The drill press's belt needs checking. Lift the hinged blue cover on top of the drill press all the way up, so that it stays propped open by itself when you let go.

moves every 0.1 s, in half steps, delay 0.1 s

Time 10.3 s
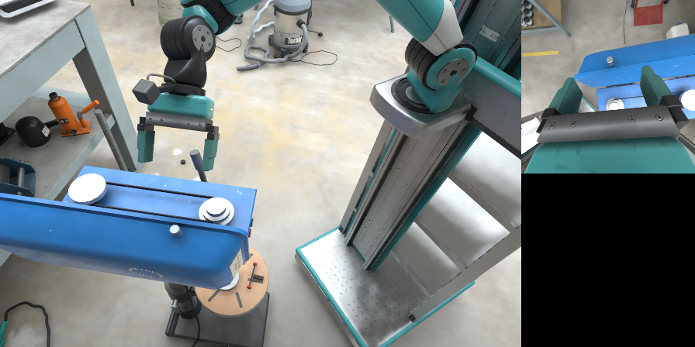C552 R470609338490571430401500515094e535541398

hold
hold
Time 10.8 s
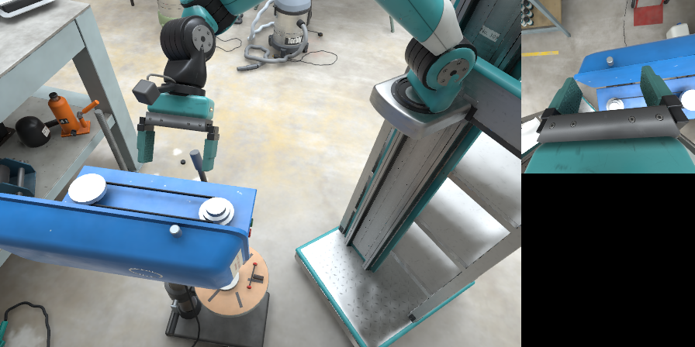C552 R470609338490571430401500515094e535541398

done
